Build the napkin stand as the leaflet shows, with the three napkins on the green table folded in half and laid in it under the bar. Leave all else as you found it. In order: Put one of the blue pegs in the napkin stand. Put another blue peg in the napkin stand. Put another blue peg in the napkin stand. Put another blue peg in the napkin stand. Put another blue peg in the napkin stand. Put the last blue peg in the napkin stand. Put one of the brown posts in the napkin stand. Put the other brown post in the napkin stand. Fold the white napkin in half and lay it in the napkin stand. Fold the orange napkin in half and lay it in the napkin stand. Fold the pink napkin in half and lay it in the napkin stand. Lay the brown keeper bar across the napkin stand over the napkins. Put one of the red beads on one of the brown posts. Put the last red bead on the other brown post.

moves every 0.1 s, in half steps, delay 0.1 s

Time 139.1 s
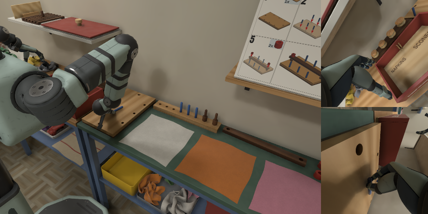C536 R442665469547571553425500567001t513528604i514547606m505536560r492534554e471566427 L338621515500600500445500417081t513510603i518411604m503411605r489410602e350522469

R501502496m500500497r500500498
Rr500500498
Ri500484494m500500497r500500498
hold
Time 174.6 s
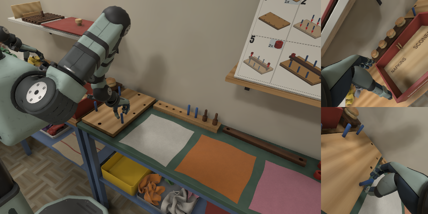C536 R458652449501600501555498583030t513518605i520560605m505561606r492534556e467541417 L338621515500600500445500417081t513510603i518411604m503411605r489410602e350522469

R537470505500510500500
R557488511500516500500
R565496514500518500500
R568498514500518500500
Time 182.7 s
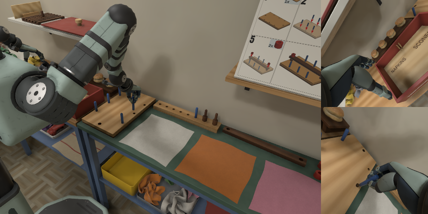C536 R470649469500600500555500584000t514533604i522549606m505542604r492536547e472542414 L339621515500600500445500417081t513510603i518411604m503411605r489410602e350522469

Ri496487494m500502501
R499500496503500500500
R500504494507500499500
R500508494508500497500
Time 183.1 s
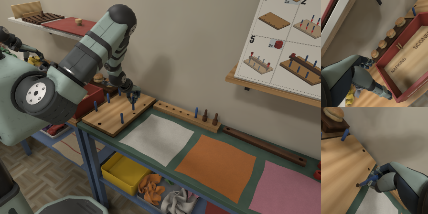C536 R470649468501600502555498584000t515532604i521550606m505541604r492536547e472542414 L338621515500600500445500417081t513510603i518411604m503411605r489410602e350522469

R499508496508500497500t503510496
R499508496507500496500
R499508493507500496500
R499508493508500497500
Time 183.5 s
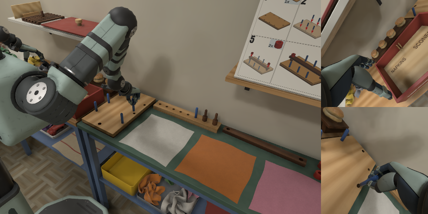C536 R469652468504600508555492583001t515532604i521550606m505541604r492536547e472544416 L338621515500600500445500417081t513510603i518411604m503411605r489410602e350522469

R499508496507500499500
R500508497504500499500t502510497
R501508499
R501508499
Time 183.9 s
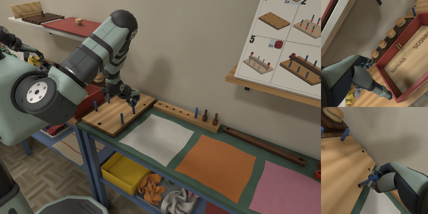C536 R469653468505599511555488583001t514532604i521549606m505541604r492536547e473546417 L338621515500600500445500417081t513510603i518411604m503411605r489410602e350522469

R500506497
R500504497
R500502497
R500502497
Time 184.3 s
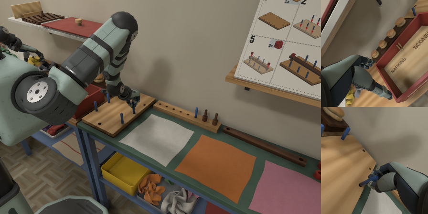C536 R469655468505599511555488583001t514532604i521549606m505542604r492536547e473548418 L338621515500600500445500417081t513510603i518411604m503411605r489410602e350522469

R500504497
R501504499
R501506499
R500508497
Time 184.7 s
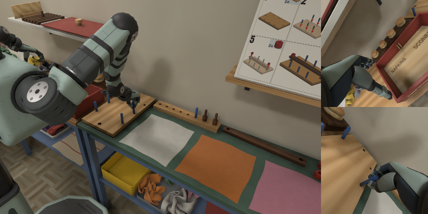C536 R469656468505599511555488583001t514532604i521549606m505542604r492536547e473549418 L338621515500600500445500417081t513510603i518411604m503411605r489410602e350522469

R500508497t501510496
R500508497
R500508497
R500508497
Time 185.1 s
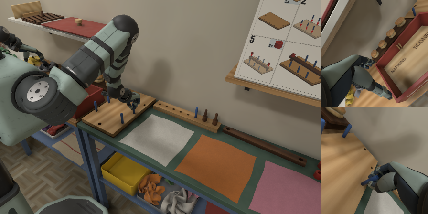C536 R469658468505599511555488583001t513532604i521549606m505542604r492536547e473550419 L338621515500600500445500417081t513510603i518411604m503411605r489410602e350522469

R500508497
R499506499
R499504499
R500506497t502511496i497485494
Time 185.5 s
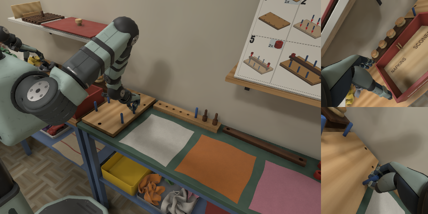C536 R469659468505599511555488583000t513532604i521549606m505542604r492536547e473551420 L338621515500600500445500417081t513510603i518411604m503411605r489410602e350522469

R500498497t502514495i497484494m500501501
hold
Ri495485494
Rt503514495i495492497m500494496
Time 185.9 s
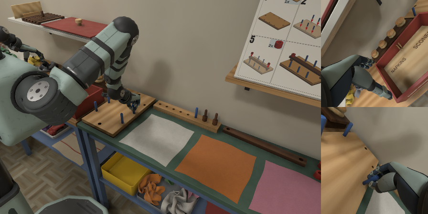C536 R469659468505599511555488583000t511534603i523547605m505543605r492536547e473551420 L339622515500600500445500417081t513510603i518411604m503411605r489410602e350522469

hold
hold
Rt501509497i498492498m500497499
Rt499502499i500497499m500501501
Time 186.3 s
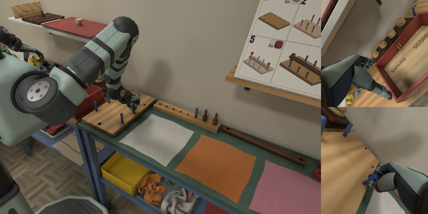C536 R469659468505599511555488583000t513534604i521551607m505541603r492536547e473551420 L338621515500600500445500417081t513510603i518411604m503411605r489410602e350522469

Rt499499500i500499499m500502501
Ri500499499m500503501
Rt499499500i499500500
Rt499499500m500503501
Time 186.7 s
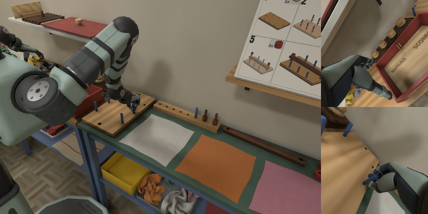C536 R469659468505599511555488583002t512532604i522552606m505542604r492536547e473551420 L338621515500600500445500417081t513510603i518411604m503411605r489410602e350522469

Rt499496500i499502500m500506501
Rt500492500i499505498m500514500r500499503
Rt501489500i499508498m500518500r500498505
Rt501489500i499508499m500513500r500498505
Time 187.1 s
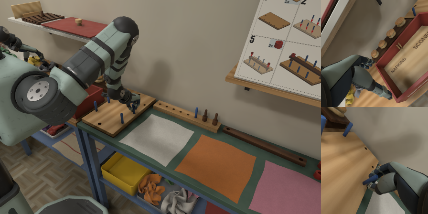C536 R469659468505599511555488583017t512525604i521556605m505555604r492535549e473551420 L338621515500600500445500417081t513510603i518411604m503411605r489410602e350522469

Rm500506501r500499505
Ri499502501r500499504
hold
Rt500499501i500499500
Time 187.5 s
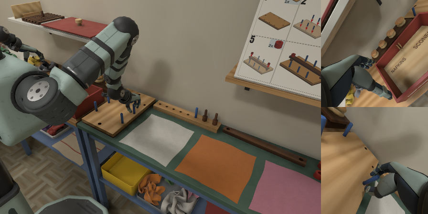C536 R469659468505599511555488583030t512518604i520561606m505561605r492534555e473551420 L338621515500600500445500417081t513510603i518411604m503411605r489410602e350522469

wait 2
R500498497
R500492497
R500482497
R499472499
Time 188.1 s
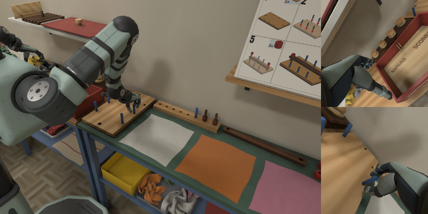C536 R469657468505599511555488583030t512518605i520560605m505561605r492534555e473550419 L338621515500600500445500417081t513510603i518411604m503411605r489410602e350522469

R500464497
R503456497500502500500
R513454496500504500500
R535468496499510501500
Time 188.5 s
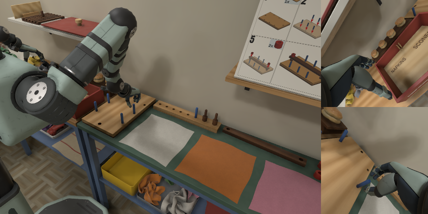C536 R470649468505599511556488582030t512518605i520560605m505561605r492534555e472542415 L338621515500600500445500417081t513510603i518411604m503411605r489410602e350522469

R555484495499516501500
R564494493499518501500
R566498493497518503500
R565500494497518503500
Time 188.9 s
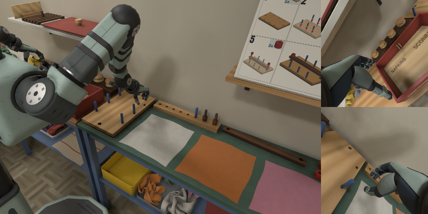C536 R484647467505600509566491574030t512518605i520560605m505561605r492534555e477541410 L339621515500600500445500417081t513510603i518411604m503411605r489410602e350522469

R562500494499520501500
R564498493499520501500
R565498494499518501500
R565498494499518501500
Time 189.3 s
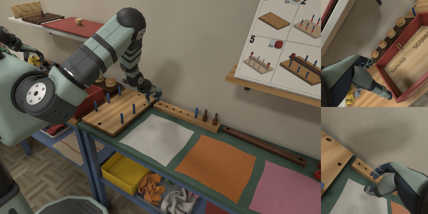C536 R498647466504600507576493564030t512518605i520560605m505561605r492534555e480543407 L338621515500600500445500417081t513510603i518411604m503411605r489410602e350522469

R564500493497518503500
R564500493497520503500
R564498493499520501500
R565498494499518501500
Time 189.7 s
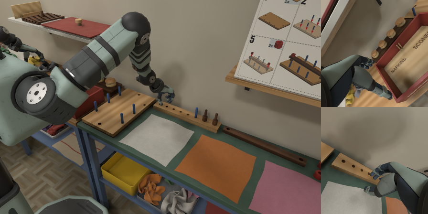C536 R512647465503600504585495552030t512518605i520560605m505561605r492534555e483546406 L339621515500600500445500417081t513510603i518411604m503411605r489410602e350522469

R565498494499518501500
R564500493499518501500
R564498493499520501500
R562498494499520501500
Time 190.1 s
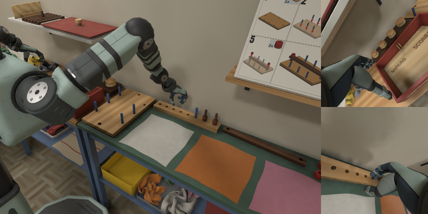C536 R527647464502600502592497539030t512518605i520560605m505561605r492534555e486550406 L339621515500600500445500417081t513510603i518411604m503411605r489410602e350522469

R562498494499518501500
R564498493497518503500
R564502493497518503500
R557510494499516501500
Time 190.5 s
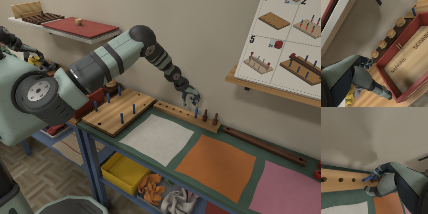C536 R541647463500600500597500526030t512518605i520560605m505561605r492534555e487556408 L339621515500600500445500417081t513510603i518411604m503411605r489410602e350522469

R542520494500512500500
R523534497499508499500
R506540497
R499536499501500499500
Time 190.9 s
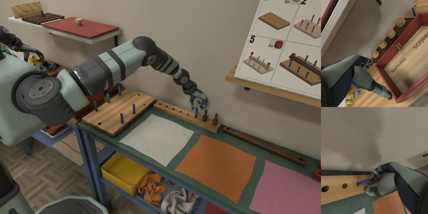C536 R547654462500600499598500520030t512518605i520560605m505561605r492534555e488565411 L339621515500600500445500417081t513510603i518411604m503411605r489410602e350522469

R499526499
R500518497
R500508497
R497502497
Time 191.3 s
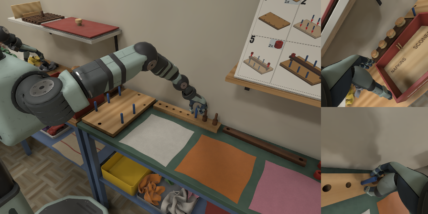C536 R547659462500600500598500520030t512518605i520560605m505561605r492534555e488568412 L339621514500600500445500417081t513510603i518411604m503411605r489410602e350522469

hold
R499498499
hold
Rt501504500i500498500m500497500
R499500499t501502500i500499500m500499500
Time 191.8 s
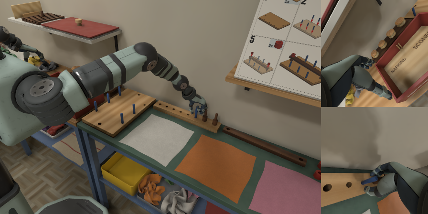C536 R547659462500600500598500520029t512518605i520560605m505560605r492534555e488568412 L339621515500600500445500417081t513510603i518411604m503411605r489410602e350522469

R499500501t501507499i500497500m500497499
Rt500502500i500498500m500498500
Rt500503500i500499500m500499500
Rt500508498i499496499m500496499r500500499
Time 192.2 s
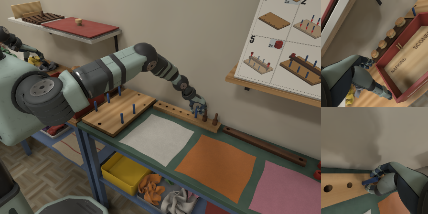C536 R547659463500600500598500520022t513523605i520558605m505558605r492534555e488569412 L339621515500600500445500417081t513510603i518411604m503411605r489410602e350522469

Rt500501500i500498500m500498500r500500501
Rt500502500r500501500
Rt500498501r500500501
Rt500503500i500496500m500496500
Rt500504500i500495500
Rt500504500i500495500m500495500
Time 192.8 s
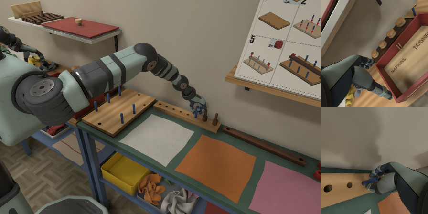C536 R547659463500600500598500520014t513527604i520554605m505554605r492534556e488569412 L339621515500600500445500417081t513510603i518411604m503411605r489410602e350522469

Rt500504500i500495500m500495500
Rt500504500i500495500m500495500
Rt500499500i500498500m500495500
Rt500499500i500500499m500495500
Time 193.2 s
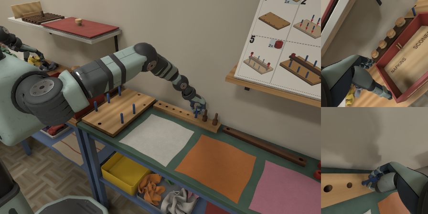C536 R547659463500600500598500520006t513530605i520549606m505548605r492534556e488569412 L339621515500600500445500417081t513510603i518411604m503411605r489410602e350522469

Rt500505499i499497499m500499499
Rt501513496i499494498m500498498r500500498
Rt501516495i499493498m500497498
Rt501513496i499493498m500496498r500500497
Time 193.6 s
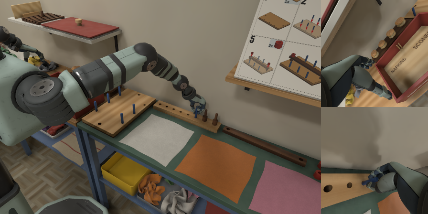C536 R547659463500600500598500520004t512531604i520549605m505547605r492534555e488569412 L339621515500600500445500417081t513510603i518411604m503411605r489410602e350522469

Ri498492498m500495498
Rt502511496i498491497r500500498
Rr500500498
Rt502512495m500495497r500500498
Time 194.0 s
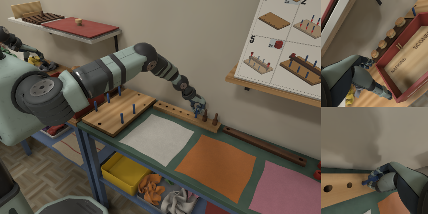C536 R547659463500600500598500520003t512532604i521548606m505546605r492534552e488569412 L339621515500600500445500417081t513510603i518411604m503411605r489410602e350522469

R497496497r500500498
R497492497t503513495r500500498
R500484497i497491496r500501498
R499474496t503514495r500501498
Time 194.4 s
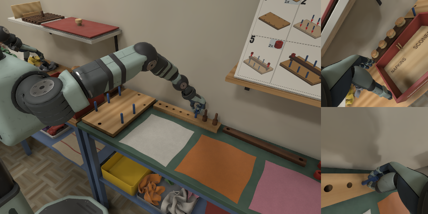C536 R547658463500600500598500520002t512532604i521548606m505546604r492534550e488567412 L339621515500600500445500417081t513510603i518411604m503411605r489410602e350522469

R497466497
R493456499500498500500r500501499
R484456502499494501500t502515495i497489497r500501499
R468466510500488500500i497489496
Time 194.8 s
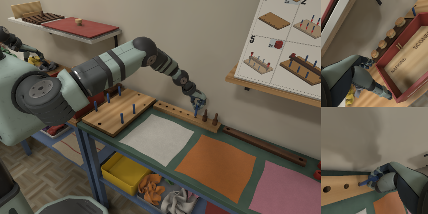C536 R546650463500600500598500521002t513532604i520549605m505546604r492535548e487560410 L339621515500600500445500417081t513510603i518411604m503411605r489410602e350522469

R449480517500484500500r500501499e494474494
R441490520500482500500t503515494i498488495m500495498
R442496522500480500500
R441498523500478500500
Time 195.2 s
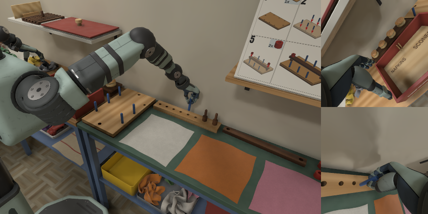C536 R535647467500600500594500533002t513532604i521549606m505546605r492536547e485554409 L339621514500600500445500417081t513510603i518411604m503411605r489410602e350522469

R439498522500478500500
R439498519500480500500
R441498520501480501500
R441500520501480501500
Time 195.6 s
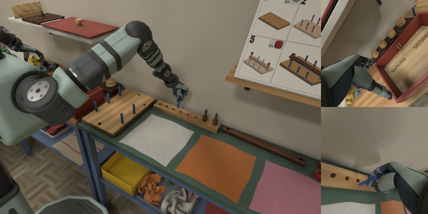C536 R522646472500600500588500548002t513532604i521548606m506546605r492536547e483551410 L339621515500600500445500417081t513510603i518411604m503411605r489410602e350522469

R441498520500480500500
R441498523500480500500
R441500523500480500500
R441500520500478500500
